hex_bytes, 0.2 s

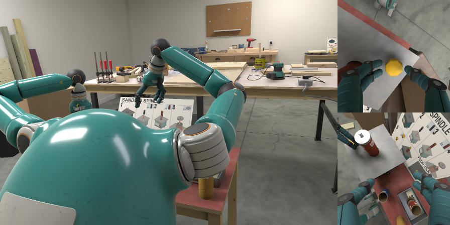R -99 256 1021, -29 89 34, 75 -1 66, 84, tips 0 -51 145, 12 50 147, -12 50 147. L -379 377 1028, -1 100 1, -99 -1 -12, 47, tips 0 32 145, 12 -32 146, -12 -32 146. Base. Camera 1279, -2 29 96, 100 6 0

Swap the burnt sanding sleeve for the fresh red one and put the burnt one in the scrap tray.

8008008008008008005538008008008008008008008008007FE8038387FF7F47A196480080C8048008008008007F3803800800800
